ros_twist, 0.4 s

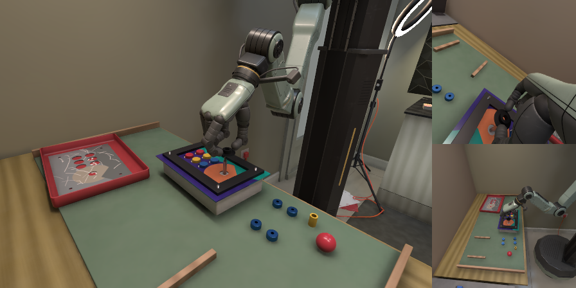R 524 389 920, 0 1 -100, 91 42 1, 17, tips 23 31 129, 23 81 131, 8 54 76, -13 52 68. Base. Camera 687 861 1166, -26 -87 -41, -96 27 3

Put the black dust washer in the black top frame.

twist: {linear: {x: 0.003, y: -0.016, z: -0.019}, angular: {x: 0.00, y: 0.00, z: 0.00}}
gripper: {position: 0.002}
thumb: {thumb_x: -0.002, thumb_y: -0.008, thumb_z: 0.003}
index: {index_x: 0.000, index_y: 0.007, index_z: 0.005}
middle: {middle_x: 0.000, middle_y: 0.000, middle_z: 0.005}
ring: {ring_x: 0.000, ring_y: -0.003, ring_z: 0.001}
cmd_vel: {linear: {x: 0.000, y: 0.000}, angular: {z: 0.000}}
